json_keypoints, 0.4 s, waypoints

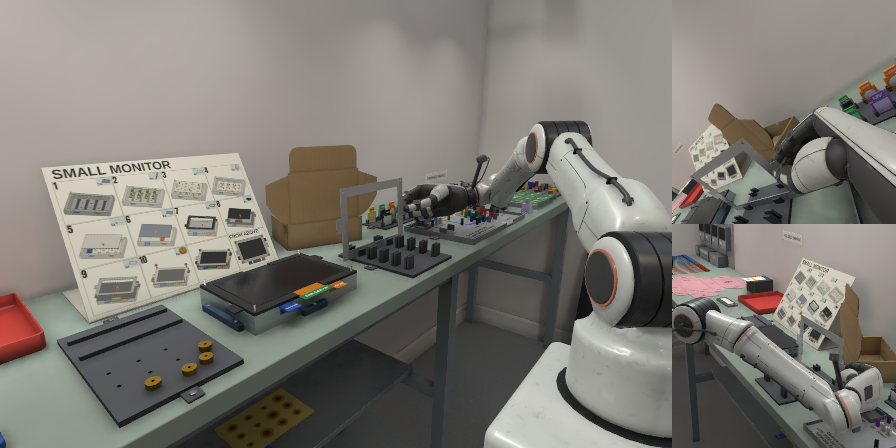R 645 -343 98, 14 97 -21, 99 -14 -1, 0, tips 22 59 176, 33 76 178, 7 76 177, -14 58 84, -30 58 76. Base. Camera 30 610 339, 66 -71 -25, -73 -68 -2
{"arm": {"points": [628.3, -458.8, 123.4, 634.7, -341.3, 98.1, 654.5, -344.1, 97.9], "thumb": [21.6, 59.4, 176.0], "index": [33.4, 75.9, 177.5], "middle": [7.5, 75.8, 177.1], "ring": [-13.6, 57.5, 84.2], "little": [-30.2, 57.8, 76.0]}, "base": [0.0, 0.0, 0.000]}

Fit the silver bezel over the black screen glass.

{"arm": {"points": [628.5, -459.6, 148.8, 634.9, -342.0, 123.5, 654.7, -344.8, 123.4], "thumb": [25.6, 91.8, 160.9], "index": [29.8, 60.0, 170.6], "middle": [8.0, 61.3, 169.3], "ring": [-14.6, 58.5, 80.2], "little": [-30.2, 58.8, 73.0]}, "base": [0.0, 0.1, 0.000]}
